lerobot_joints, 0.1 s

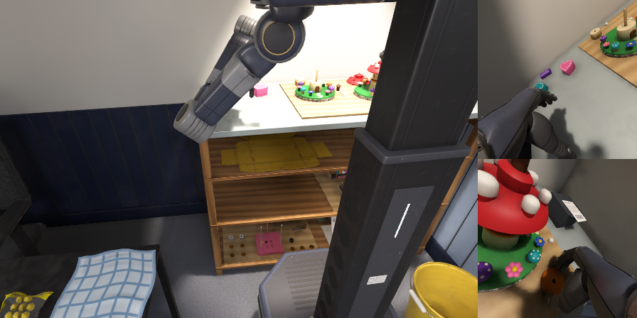R joints 75 85 -114 115 39 -84 114, 400 -385 886, 0 0 -100, 47 -88 0, 49, tips 15 15 124, 24 78 125, 6 79 125, -10 41 64, -21 39 57. L joints 71 46 -73 130 36 -98 32, 407 234 975, 0 0 -100, -100 0 0, 96, tips 15 12 123, 21 -106 124, 4 -106 125, -13 -107 122, -28 -104 102. Torso joints 584. Base. Camera -532 367 1303, 83 -8 -55, -11 -99 -3
{"right_j1.pos": 75.0, "right_j2.pos": 85.1, "right_j3.pos": -113.7, "right_j4.pos": 115.4, "right_j5.pos": 39.2, "right_j6.pos": -84.1, "right_j7.pos": 113.8, "right_grip.pos": 51, "right_thumb_x.pos": 15.2, "right_thumb_y.pos": 14.7, "right_thumb_z.pos": 123.9, "right_index_x.pos": 24.0, "right_index_y.pos": 78.5, "right_index_z.pos": 124.9, "right_middle_x.pos": 5.9, "right_middle_y.pos": 79.2, "right_middle_z.pos": 125.0, "right_ring_x.pos": -9.8, "right_ring_y.pos": 40.5, "right_ring_z.pos": 63.5, "right_little_x.pos": -21.0, "right_little_y.pos": 39.0, "right_little_z.pos": 56.8, "left_j1.pos": 70.9, "left_j2.pos": 46.0, "left_j3.pos": -72.7, "left_j4.pos": 130.2, "left_j5.pos": 36.4, "left_j6.pos": -97.7, "left_j7.pos": 32.3, "left_grip.pos": 100, "left_thumb_x.pos": 15.0, "left_thumb_y.pos": 12.0, "left_thumb_z.pos": 123.1, "left_index_x.pos": 21.1, "left_index_y.pos": -105.7, "left_index_z.pos": 124.2, "left_middle_x.pos": 4.0, "left_middle_y.pos": -106.2, "left_middle_z.pos": 125.3, "left_ring_x.pos": -12.6, "left_ring_y.pos": -106.9, "left_ring_z.pos": 121.5, "left_little_x.pos": -28.2, "left_little_y.pos": -104.4, "left_little_z.pos": 102.2, "t1.pos": 583.6, "forward.pos": 0.0, "left.pos": 0.0, "turn_left.pos": 0.0}

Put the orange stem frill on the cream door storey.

{"right_j1.pos": 75.8, "right_j2.pos": 85.8, "right_j3.pos": -113.1, "right_j4.pos": 111.1, "right_j5.pos": 40.2, "right_j6.pos": -80.3, "right_j7.pos": 110.0, "right_grip.pos": 36, "right_thumb_x.pos": 15.3, "right_thumb_y.pos": 18.0, "right_thumb_z.pos": 123.6, "right_index_x.pos": 23.8, "right_index_y.pos": 76.8, "right_index_z.pos": 125.1, "right_middle_x.pos": 5.9, "right_middle_y.pos": 76.8, "right_middle_z.pos": 124.9, "right_ring_x.pos": -9.8, "right_ring_y.pos": 40.6, "right_ring_z.pos": 61.2, "right_little_x.pos": -20.9, "right_little_y.pos": 39.5, "right_little_z.pos": 55.9, "left_j1.pos": 71.0, "left_j2.pos": 45.9, "left_j3.pos": -72.9, "left_j4.pos": 130.2, "left_j5.pos": 36.2, "left_j6.pos": -97.6, "left_j7.pos": 32.3, "left_grip.pos": 100, "left_thumb_x.pos": 15.0, "left_thumb_y.pos": 12.0, "left_thumb_z.pos": 123.1, "left_index_x.pos": 21.1, "left_index_y.pos": -105.7, "left_index_z.pos": 124.2, "left_middle_x.pos": 4.0, "left_middle_y.pos": -106.2, "left_middle_z.pos": 125.3, "left_ring_x.pos": -12.6, "left_ring_y.pos": -106.9, "left_ring_z.pos": 121.5, "left_little_x.pos": -28.2, "left_little_y.pos": -104.4, "left_little_z.pos": 102.2, "t1.pos": 584.4, "forward.pos": 0.0, "left.pos": 0.0, "turn_left.pos": 0.0}
